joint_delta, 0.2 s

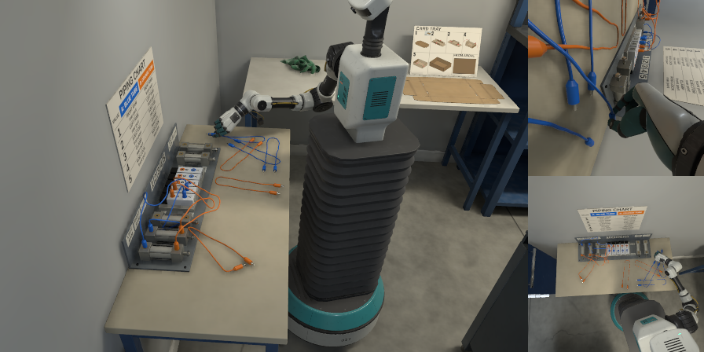R joints -7 35 113 46 -41 -76, 494 -344 909, 72 -31 -62, 39 92 0, 2, tips 15 34 124, 16 58 125, 7 45 63, -10 43 56, -22 42 51. Torso joints 399. Base. Camera 615 1191 1864, -17 -77 -61, -98 21 2

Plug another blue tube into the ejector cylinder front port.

R559518521515374592498t502506499i500493498m500500500r500500501l501499500 B500500500
